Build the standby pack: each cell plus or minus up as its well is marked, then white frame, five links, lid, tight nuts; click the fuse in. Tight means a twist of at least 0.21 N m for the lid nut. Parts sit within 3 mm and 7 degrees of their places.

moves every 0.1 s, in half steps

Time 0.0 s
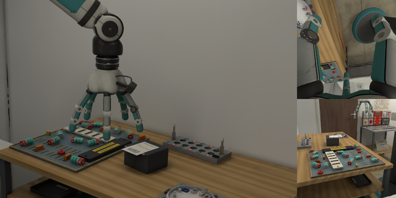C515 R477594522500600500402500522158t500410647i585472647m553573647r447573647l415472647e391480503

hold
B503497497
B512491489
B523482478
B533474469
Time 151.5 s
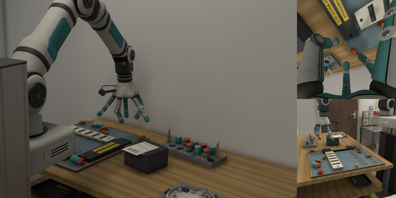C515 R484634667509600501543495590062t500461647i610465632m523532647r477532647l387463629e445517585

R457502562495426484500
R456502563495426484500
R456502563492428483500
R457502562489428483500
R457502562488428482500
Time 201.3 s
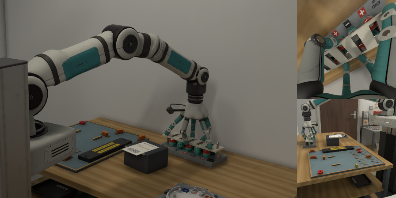C515 R550648647500600500567500575063t500461647i602467638m523532647r476532646l399467638e480548582

hold
R499498498t500503499m500498499r500499500
R499500498t500500499m500499500r500499500
R499498498t500499500m500501500r500501500
Rt500499500m501501500r499501500
R498496497t500499500m501501500
R498494497t500499500m501501500r499501500
R499488498t500495500i501500500m503504500r497504500l499500499
R499480498t500494500i506498496m503504500r496505500l494498496
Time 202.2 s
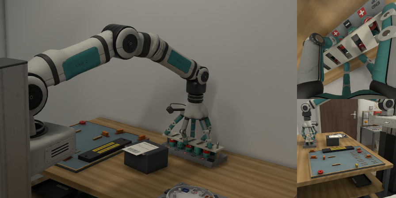C515 R550647647500600500567500575068t500458647i602467638m524534647r475534646l399467638e480548582

R499474498t500496500i508497494r497504500l492498494
R499472498i505498496r499501500l492498493
R499482498i504499496l495499495
Ri504499496l496499497
hold
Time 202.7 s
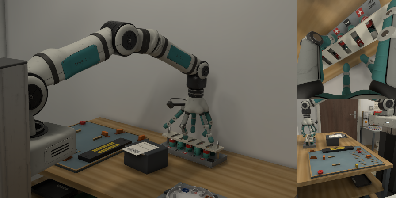C515 R550643647500600500567500575076t500454647i608465633m527537647r473538646l392465634e480546582

Ri502499498
R496494498500498500500t500503499i505498496m499498499r501499500l497499497
R485474507500488500500t500506499m497495499r503496500
R469456519500474500500t500509500m495493500r505493500
R446462535500452500500t500511500m493491500r506491500
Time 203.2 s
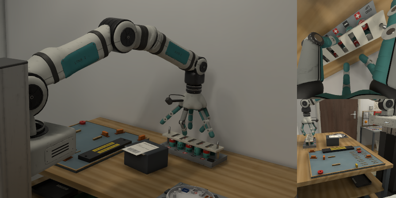C515 R547638650500600500559500581066t500460646i612464630m524533646r475534646l388464629e477542582

R426480548500434500500t500511500m493491500r507491500
R417492556500426500500t500511500m493491500r507491500
R418498557500426500500t500511500m493491500r507490500
R418506555500426500500t500510500m494491500r507490500
R418512555501426502500t500505500m497496500r503496500
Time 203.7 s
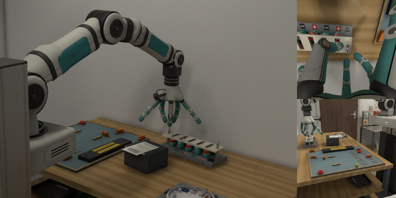C515 R525636665500600500495500600033t500477647i613463629m514520647r485521647l387463629e467538588

R417520556501426502500t500503500m497496500r503496500
R418526555500426500500t500503499i500500501m498497499r502497499
R420532553502428499500t500510495i496501504m494492496r506492496l504501504
R427538550503434500500t500501500i500500501m500499500r501499500l500499500
R451544531501456502500t500505498i499501501m497496498r503496498l502501502
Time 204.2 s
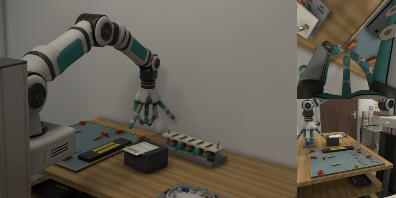C515 R503644680500600500433500574016t500485644i611464631m510513645r490514645l389464631e458543597

R477544516500478500500t500495503i502500498m502503502r498502502l498500498
R494528502
Ri503499497
hold
hold
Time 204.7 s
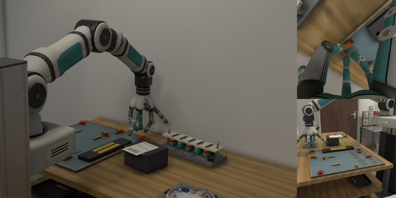C515 R500651682500600500426500567023t500480647i611464631m511516647r488516647l387464629e457547599

hold
hold
hold
R502498496
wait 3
R500512500500496500500
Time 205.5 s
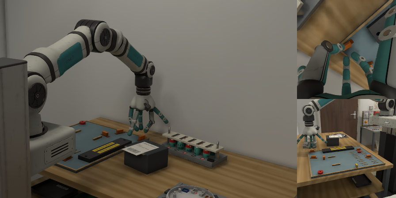C515 R501651682500600500426500567023t500480647i611464631m511516647r488516647l387464629e457547599

R500526500500494500500
R499528498500496500500
R500520497
R500512497
R500506497
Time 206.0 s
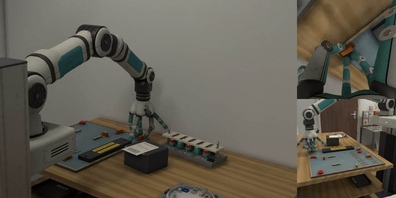C515 R501657682500600500424500565023t500480647i611464631m511516647r488516647l387464629e458551600

hold
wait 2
R500500497t500504500i502499498m498497500r502497500
Rt500505500m497496500r503496500
R500498497t500505500m497496500r503496500
Rt500505500m497495500r504496500
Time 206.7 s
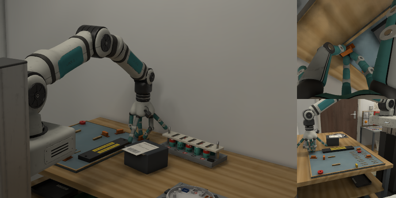C515 R501658682500600500424500565015t500485647i612464630m509513647r490513647l387464629e458551600

Rt500505500m497495500r503496500
Rt500503498i499500500m498497498r502498498l502500501
R500496497t500504497i497501503m498497497r502497497l506501505
R500494497i495501504l506502505
R500486497t500507497i496501503m497495498r503495498l505502504
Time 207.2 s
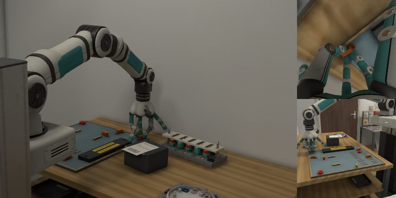C515 R501657682500600500424500565011t500486647i609465633m508511646r492511646l391464632e458551600

R500478497i497501503r502495499l506502504
R500468497i495502504l505502504
R500462497
R500474497
Rl504501503
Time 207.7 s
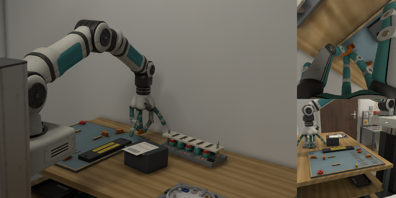C515 R501650682500600500424500565010t500487647i603467638m508511647r492511647l397467637e457547599

Ri498501501r502495497l505501503
R500498497
R500492497
R500466497i497501502
R503440495
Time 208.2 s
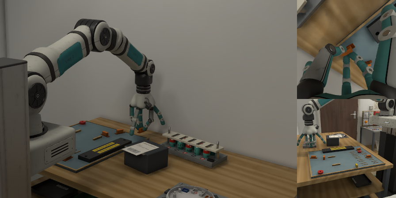C515 R501648682500600500424500565010t500487647i600468639m507511647r492510647l402468640e457545599

R520422484
R541422468
R565444453501500502500
R579470442502502503500
R588490438507502502500
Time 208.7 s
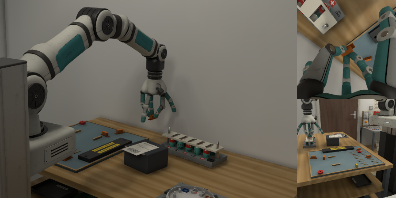C515 R514632673499600501424499566010t500487647i598468641m507511647r492510647l402468640e462536591

R588502438510500503500
R582516440512500503500
R573526447514502502500
R548534464510502503500
R519538482
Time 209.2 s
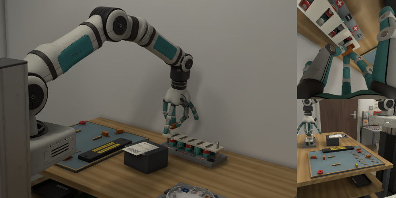C515 R534637660497599512425490566010t500487647i598468641m507511647r492510647l402468640e472536583

R503526495502500499500
hold
Rm498495497r501495498l501500501
hold
hold
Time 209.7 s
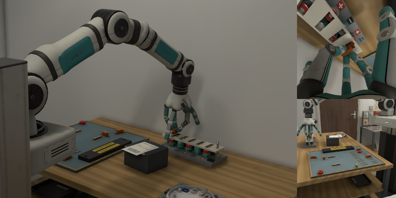C515 R534641659497599512425490565010t500487647i598468641m507511647r492510647l402468640e473537583

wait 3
R499498498
hold
hold
R500504500502498503500
R500510500504496505500
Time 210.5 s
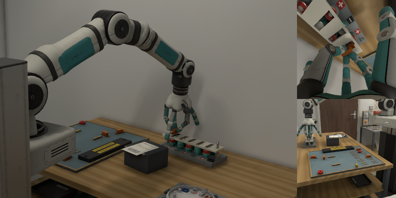C515 R534642660495599513425488565010t500487647i598468641m507511647r492510647l403468641e473538583

R500510497
R499506498m499495498
R499504498
R499504498
hold
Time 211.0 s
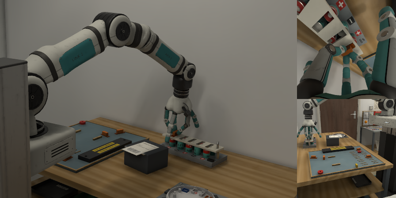C515 R534644660495599514424487564010t500487647i598468641m508511647r492510647l403468641e474539583

R499500496
R498500497496500498500
R498502501489500496500
R498502504486500496500
R500502503488500497500
